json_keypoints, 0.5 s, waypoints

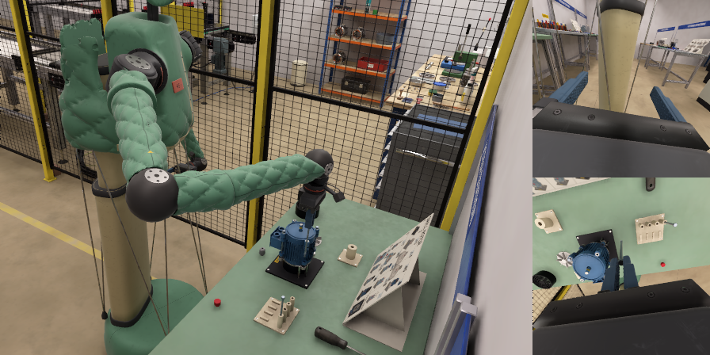R 680 -354 304, 0 0 -100, -30 -96 0, 9. L -27 353 -4, -38 -92 4, -92 37 -10, 110. Base. Camera 656 -1449 1036, -10 88 -47, 99 15 7
{"right": {"points": [680.1, -354.7, 424.4, 684.4, -340.7, 304.5, 675.9, -368.2, 304.4]}, "left": {"points": [18.5, 464.0, -7.9, -86.9, 377.4, -10.4, 32.8, 328.7, 3.2]}, "base": [0.0, 0.0, 0.000]}

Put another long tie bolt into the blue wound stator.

{"right": {"points": [697.4, -294.4, 443.8, 692.7, -285.4, 323.8, 701.5, -303.4, 323.8]}, "left": {"points": [18.4, 464.4, -8.2, -87.0, 377.8, -10.6, 32.7, 329.1, 3.0]}}
